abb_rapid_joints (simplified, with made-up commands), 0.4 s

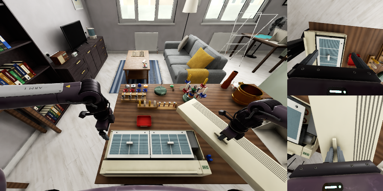R joints 104 89 -121 103 -72 -3 73, 365 -468 226, 0 2 -100, 50 -86 -1, 12. L joints 108 50 -115 122 -74 4 71, 393 191 296, 0 0 -100, 100 0 0, 110. Torso joints 842. Base. Head 0 45. Camera 137 -2 815, 70 0 -71, 0 -100 0
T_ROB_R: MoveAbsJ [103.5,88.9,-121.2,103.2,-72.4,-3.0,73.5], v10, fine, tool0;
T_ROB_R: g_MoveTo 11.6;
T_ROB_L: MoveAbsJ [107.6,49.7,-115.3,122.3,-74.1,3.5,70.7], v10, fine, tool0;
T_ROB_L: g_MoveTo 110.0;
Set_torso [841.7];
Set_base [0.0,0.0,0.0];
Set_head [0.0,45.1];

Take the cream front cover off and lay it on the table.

T_ROB_R: MoveAbsJ [97.4,85.5,-121.6,83.6,-65.6,3.4,72.2], v300, fine, tool0;
T_ROB_R: g_MoveTo 0.0;
T_ROB_L: MoveAbsJ [107.6,49.8,-115.3,122.3,-74.1,3.5,70.6], v10, fine, tool0;
